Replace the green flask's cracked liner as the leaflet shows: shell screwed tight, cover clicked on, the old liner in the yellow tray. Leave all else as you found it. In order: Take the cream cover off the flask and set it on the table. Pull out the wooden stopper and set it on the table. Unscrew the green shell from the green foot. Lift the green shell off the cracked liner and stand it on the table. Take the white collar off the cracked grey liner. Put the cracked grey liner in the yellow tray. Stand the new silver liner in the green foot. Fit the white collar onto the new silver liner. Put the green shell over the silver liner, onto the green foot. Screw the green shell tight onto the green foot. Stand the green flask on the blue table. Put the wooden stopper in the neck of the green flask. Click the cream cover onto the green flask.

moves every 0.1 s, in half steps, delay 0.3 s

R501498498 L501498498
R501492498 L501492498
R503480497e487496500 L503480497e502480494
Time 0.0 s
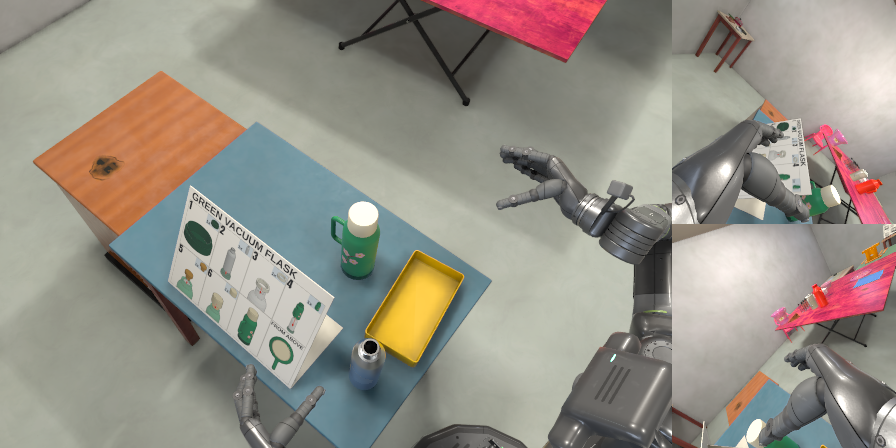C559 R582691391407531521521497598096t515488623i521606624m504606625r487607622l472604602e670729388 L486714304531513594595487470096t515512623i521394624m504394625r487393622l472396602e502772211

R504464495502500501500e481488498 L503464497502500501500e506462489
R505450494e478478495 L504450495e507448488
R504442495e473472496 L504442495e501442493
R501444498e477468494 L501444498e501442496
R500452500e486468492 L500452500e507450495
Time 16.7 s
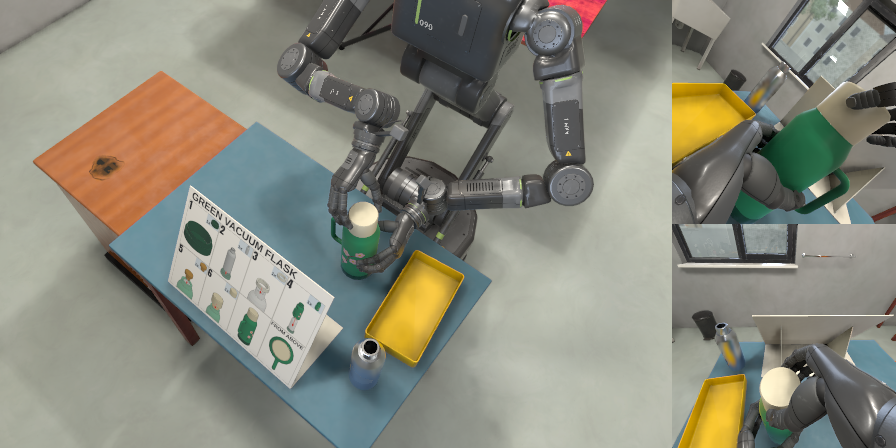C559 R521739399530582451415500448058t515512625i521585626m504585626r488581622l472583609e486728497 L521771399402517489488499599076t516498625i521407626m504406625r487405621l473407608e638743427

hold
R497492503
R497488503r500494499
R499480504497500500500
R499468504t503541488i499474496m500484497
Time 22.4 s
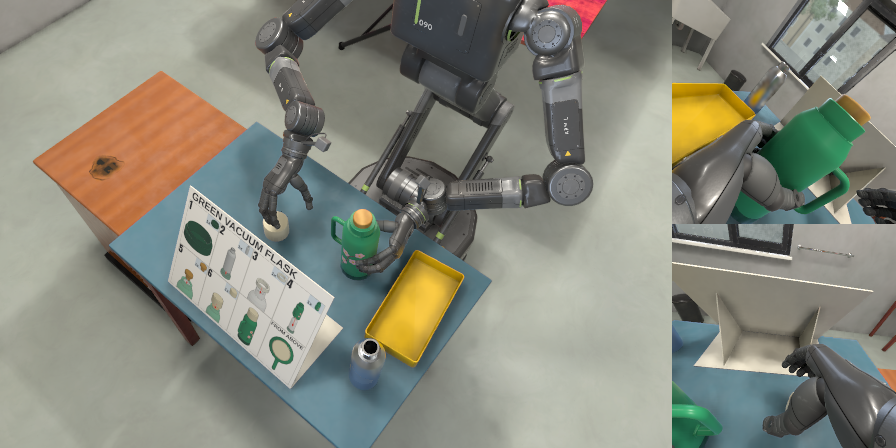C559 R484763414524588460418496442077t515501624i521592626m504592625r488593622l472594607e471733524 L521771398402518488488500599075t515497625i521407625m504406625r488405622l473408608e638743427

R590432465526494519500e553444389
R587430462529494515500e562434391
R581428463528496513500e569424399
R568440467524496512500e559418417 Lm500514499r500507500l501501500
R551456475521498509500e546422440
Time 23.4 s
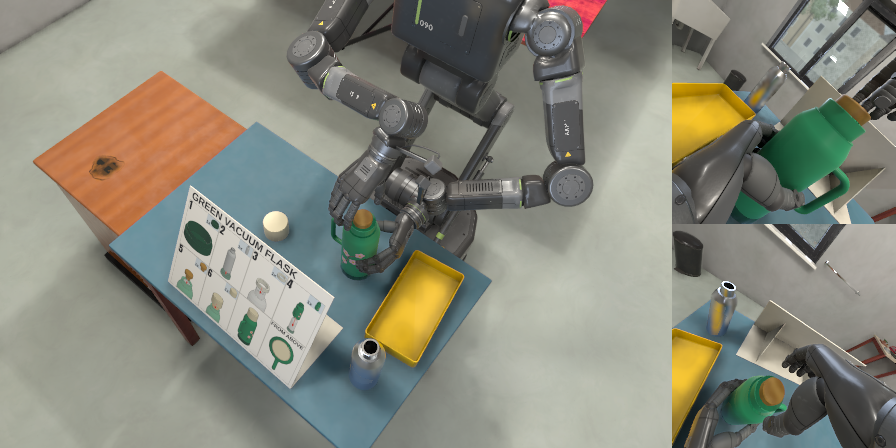C559 R521735398500600499425499433077t515501624i521592626m504592625r488593622l472594607e494705479 L521771398402517488488499599075t515497625i521407625m504406625r488405621l473408608e638744427

hold
hold
R500498503 Lt502455493l499500501
hold
Rt500503500i500498500m500497500r500498500l500492502
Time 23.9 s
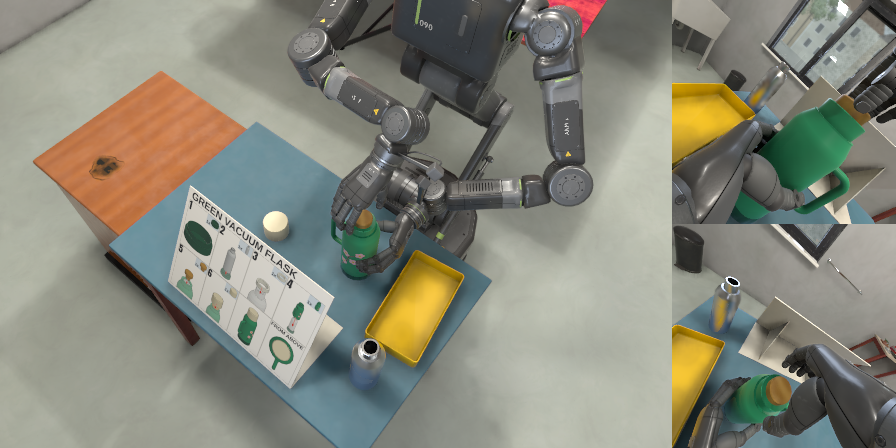C559 R521738398500600500425500433077t515501624i521592626m504592625r488593622l472594607e494703478 L521771398402517488488500599075t515497625i521407625m504406625r487405622l474408608e638744427

R500500503t500509500i500492500m500492500r500493500l500487502
R502504504t500513500i500489500m500488500r500489500l500485501e498492499
Rt500512500i500489500m500488500r500489500l500488500
Rt500511500i500489500m500488500r500488500l500489500
Rt500510500i500488500m500488500r500488500l500495500
Rt500509500i500487500m500488500r500488500l500495500
Rt500509500i500494500m500501500r500494500l500496500
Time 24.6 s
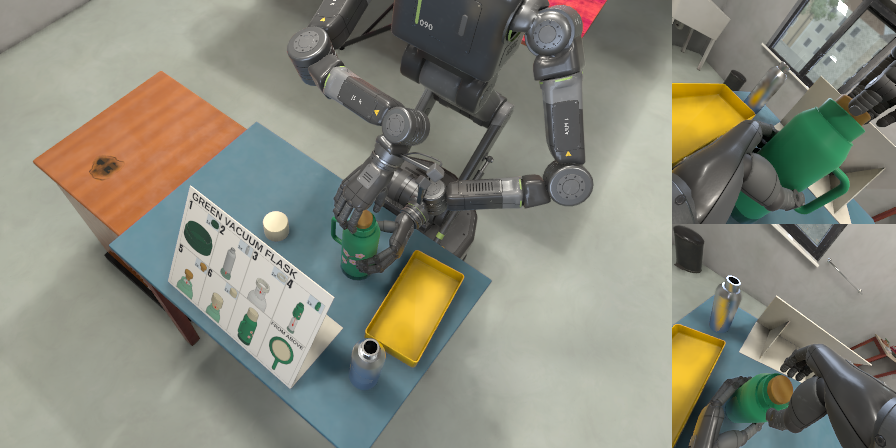C559 R522739398500600500425500434053t515513624i521581626m504581625r488582622l472577609e494702478 L521771398402518488488500599075t515497625i521407625m504406625r487405622l473407608e638743427

Rt500507499i500497499m500499499r500496500l500497500
Rt502524493i499489496m500494497
Rt504536486i499479493m500487496
Rt504539483i499476492m500486495
Rt504539483i499473491m501484495r500498500l500499500
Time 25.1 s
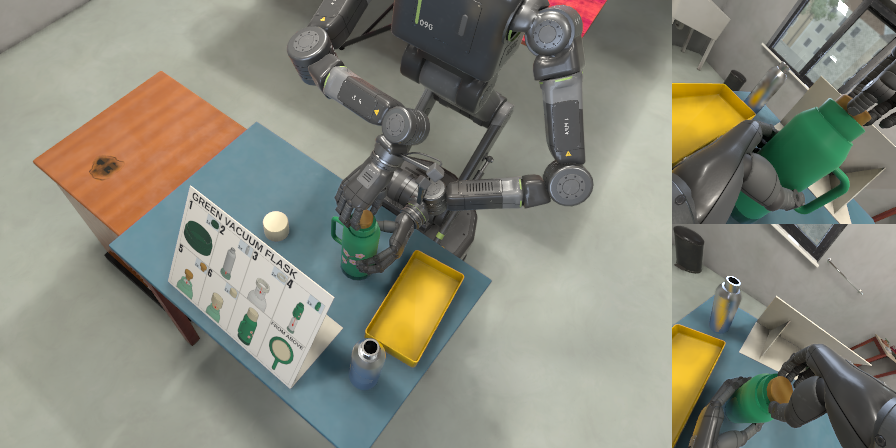C559 R522739398500600500425500434037t515521625i521572626m504573626r488568622l472568609e494702478 L521771398402518488488500599075t515497625i521407625m504406625r487405622l473407608e638743427

Rm501483495r500497500l500497500
Rt504538484
hold
hold
R500494503
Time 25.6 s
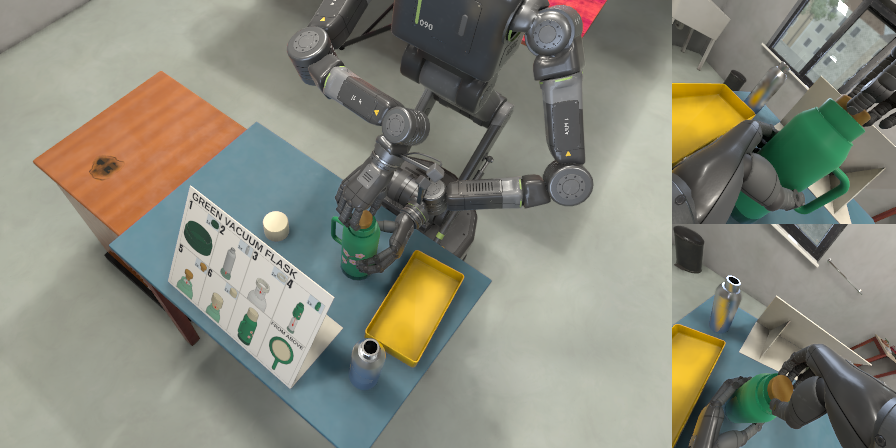C559 R522739398500600500425500434033t516524624i521572625m503572625r488565622l472567609e494702478 L521771398402518488488500599075t515497625i521407625m504406625r487405622l473407608e638743427

R500490503t503537485i499474492m501485495e498482496
R500482503500500500500e495472496
R499472502t503536486i499475493e497468495
R497460503t502534487i499476493e494458495
R495454503t502533488e493452497 Lr501507500l500503501
R483448505498502499500t502532488i499477493m501486495e483452505
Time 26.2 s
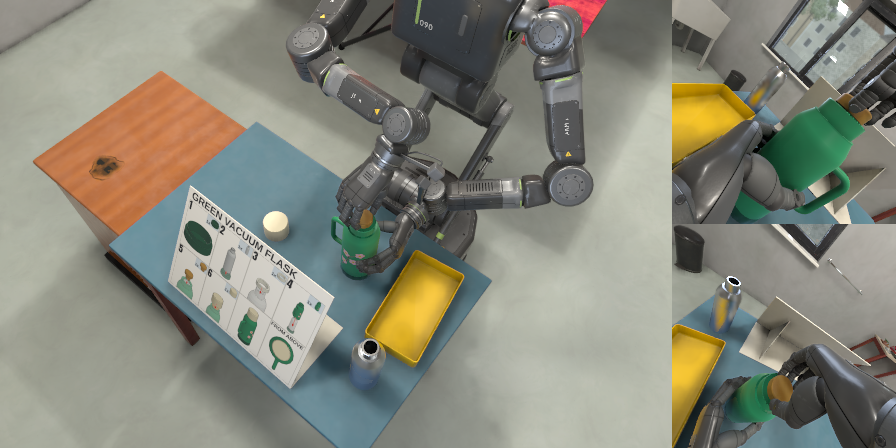C559 R522738398500600500425500433033t516524624i521572626m503572626r488564622l472565609e493699478 L521771398402518488488500599075t516497625i521407625m504406625r487405622l473407608e638743427

R468460508499502494500t502531489i499478493e478478511
R444486509499502492500t502530490i499479494m501487496e463502524
R426510512498502490500
R419532517495500493500
R425542519495496496500
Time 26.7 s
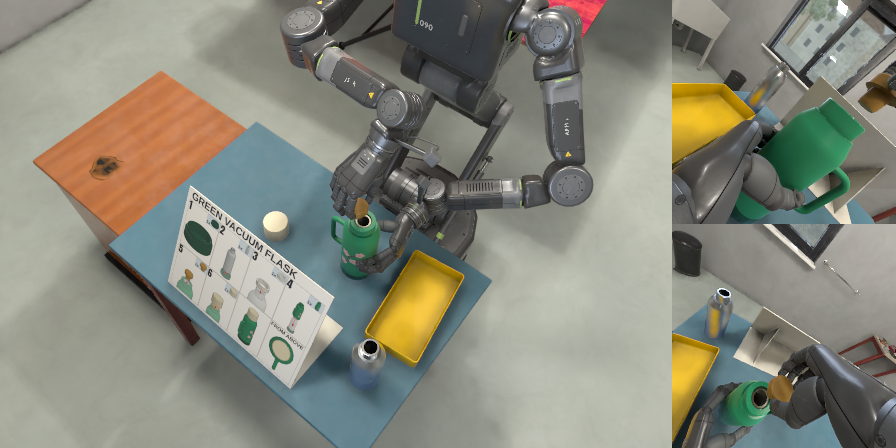C559 R517728398502600499425501434033t516523624i521572626m503572626r488564622l472565609e490690479 L521771398402518488488500599075t516497625i521408625m504407625r488405622l473408608e638744427

R436558523497492500500t502534487i499477493m501486495
R446570523499488502500t502536486i499476492m501485495
R454586525499484504500t503537485i499475492e468540543
R463594524499482507500t503538485e476540540
R467602522501482508500e482542535
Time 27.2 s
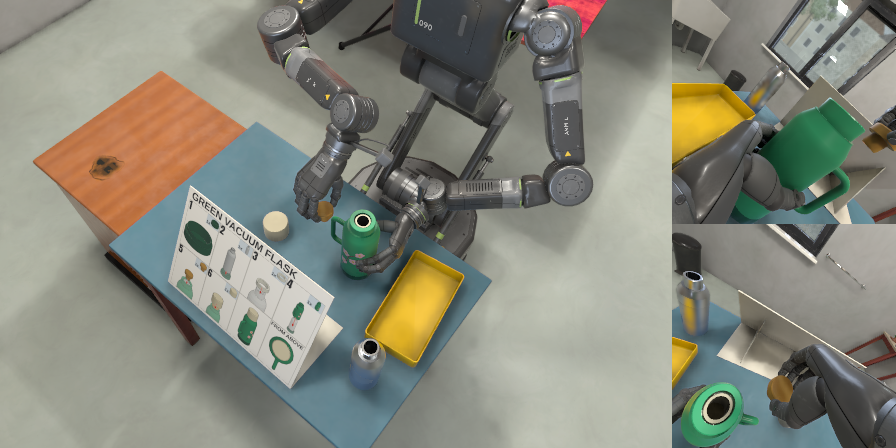C559 R499738402506600497427502432033t515523624i521571626m503572626r488564622l472565609e477697489 L521771398402518488488500599075t516497625i521408625m504407625r488405622l473408608e638744427

R469604519502482507500e490544528
R465604515503482505500
R464598512503484503500t504536486i498476492
R467586512502490501500
R474570507500492500500
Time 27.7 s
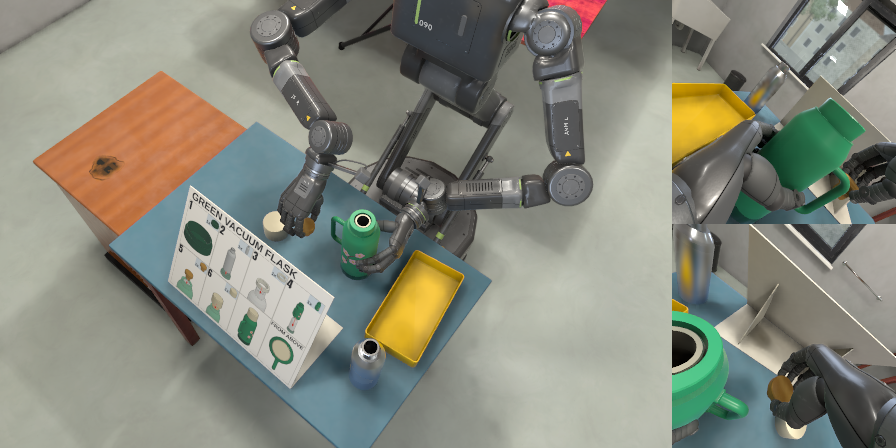C559 R490764407501600499439499421033t514523624i522571626m504572626r488564622l472565609e471708498 L521771398402518488488500599075t516497625i521408625m504407625r488405622l473408608e638744427

R485552503500496500500 Lt500455492r500508501l500501501
R493538502
R500528503e507508495 Ll500503501
R502520501
R502512501
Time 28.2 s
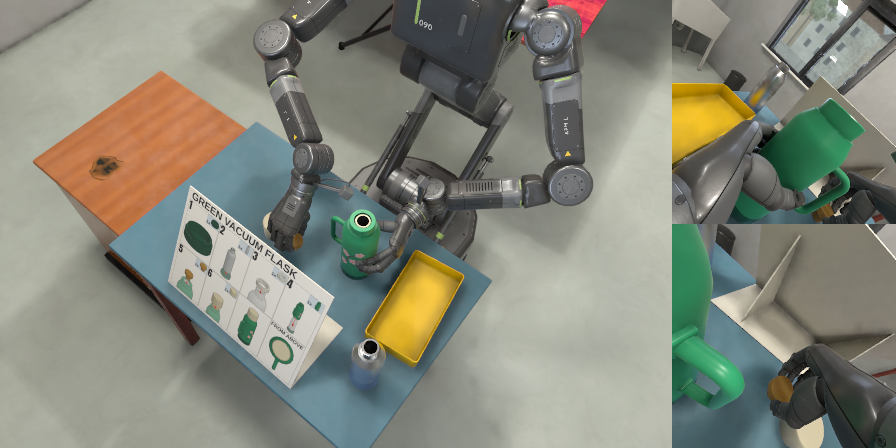C559 R483783408500600500445500417033t515523624i521571626m503572626r488564622l472565609e472717503 L521771398402518488488500599075t515497625i521408625m504407625r488405622l473408608e638744427

R500508503
hold
R499500502
hold
hold
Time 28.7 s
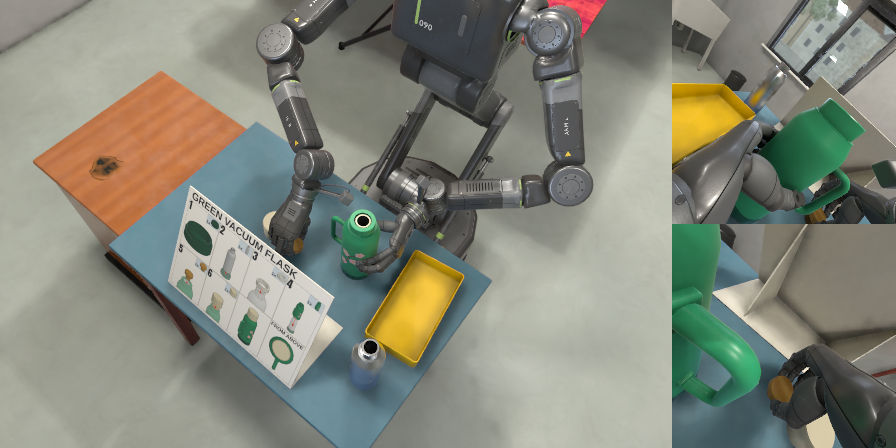C559 R483788408500600500445500417033t515523624i521571626m503572626r488564622l472565609e473718502 L521771398402518488488500599075t515498624i521408626m504407625r487406622l473409609e638744427

hold
Rt502519495i500488497m501492498 Lt500476500i500513501m500507500r500503500l500501500
R500500503t500501500i500499500m500499500 Lt500501500i500501500m500501500r500501500l500499500
Rt500499500i500501500m500501500r500501500l500501500 Li500499500m500499500r500499500
Rt500499500i500502500m500502500r500502500l500502500 Lt500501500i500498500m500498500r500498500l500498499
R500498503t500499500i500502500m500502500r500503500l500503500 Li500498500m500497500r500497500l500497499
Rt500498500i500502500m500503500r500504500l500504500 Lt500501500i500497500m500497500r500497500l499496499
Rt500491500i500507500m500507500r500511500l500513500 Lt500508500i500495501m500492500r500492500l500493497
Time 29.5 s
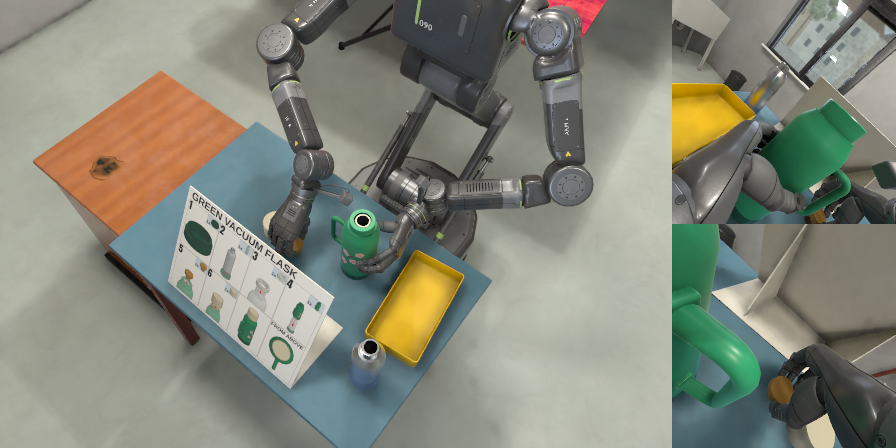C559 R483788408500600500445500417037t515521624i521573626m503573626r488564622l472566609e473718502 L521771398402518488488500599080t515501624i521406625m504406625r487405622l473409608e638744427

Rt500488500i500512500m500512500r500514500l500517500 Lt500512498i500490499m500490500l499489494
R502488501t500485500i500515500m501515500r500519500l500517500 L506496502t500508498r500493500l499490495
R502478501t500485500i500516500m501517500r500517500l501515498 L515494504t500503499
R506458499t500484500i500513500m500517499r500518499l501513496 L527492504
R511438499500502500500t500484498i500514498m500515499r500516499l501511495 L536492506
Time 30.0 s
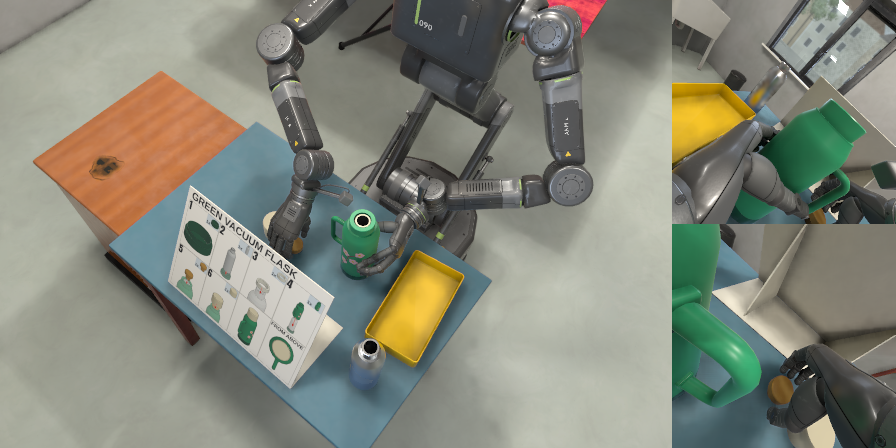C559 R483788408500600500445500417058t515511624i521584626m503584626r488578622l472583610e473719502 L521771398402517488488499599096t515511623i521397625m504396626r487396622l473400605e638744427

R525418494500504500500 L538492510499500502500
R535408492500506500500m500504500r500507500l499507496e496456479 L536492516499498502500
R542404490500508500500r500505500 L524496524499494502500
R544398490500510500500r500503500 L511498532499490502500
R547398489500510500500l499504498 L496502543499488502500
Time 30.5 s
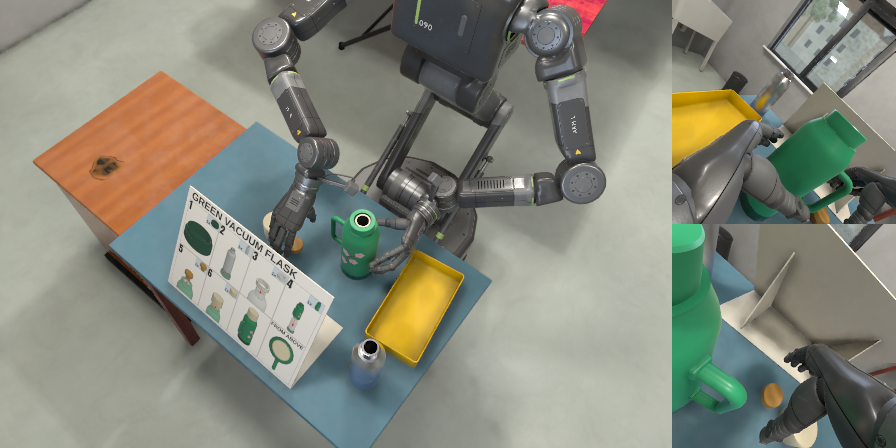C559 R486774407500600500443500418096t515489623i521605624m504606625r488603621l473600605e471714501 L529770400402517488488500599096t515512623i521395624m504394626r487393622l472396602e645741427

R548398488500510500500 L490502548499488504500
R551408487500514500500e527454457 L487504551499488504500e472534529
R558416485500518500500 L487504551499486504500e469534532
R568432483500526500500 L487506554499486502500e467536535
R578446480500534500500 L486506553497486503500e467536540
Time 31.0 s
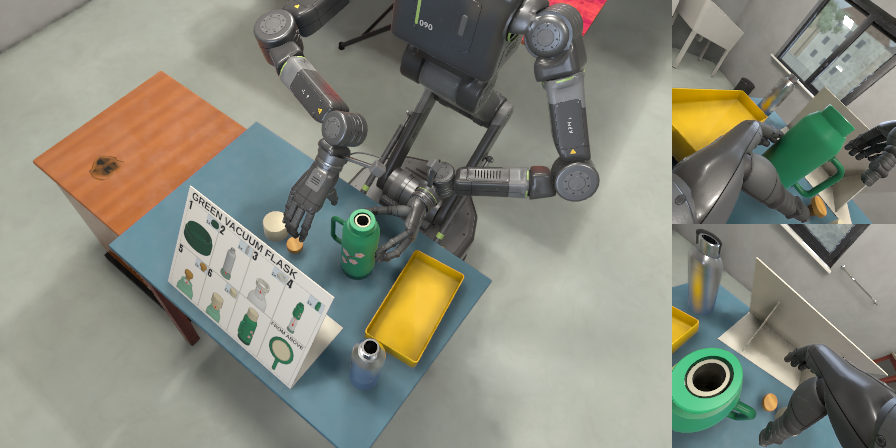C559 R498749404500600500436500423096t515488623i521605624m504607625r488607621l472604602e474703494 L530770408403515479479500598096t515512623i521393624m504393625r487393622l472396602e645746432

R578464480500538500500e580464439 L486506553499488504500
R571476482500536500500e577450446 L485504550499488504500
R551486487500530500500e561458462 L485504550499486502500i499502501
R532494492500520500500e547480474 L484504551499486502500
R514496498500510500500e526494487 L484504551499486504500i499500500
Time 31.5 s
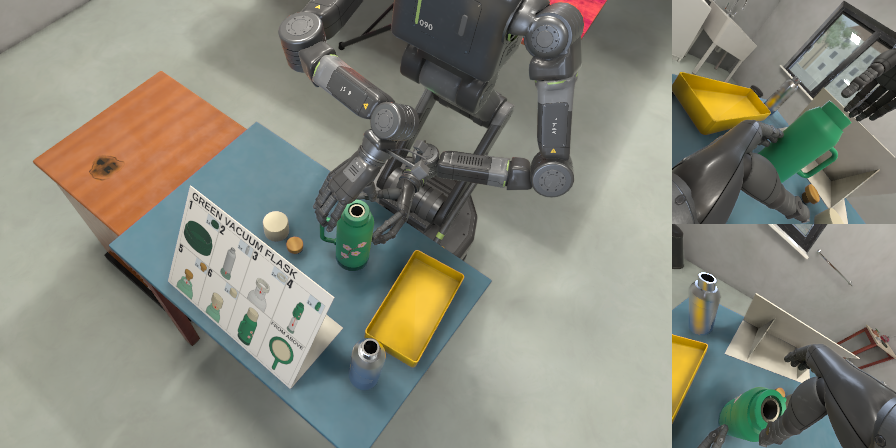C559 R516735399500600500418500443096t515488623i521605624m504607625r488607621l472604602e489694480 L526772421406512468467500595096t515512623i521394624m504393625r487393622l472396602e636754441

Re508496496 L485504550499486504500i500499500
L488506550497486503500
L488504550499486502500
L489504545500488503500
L488502537500490503500
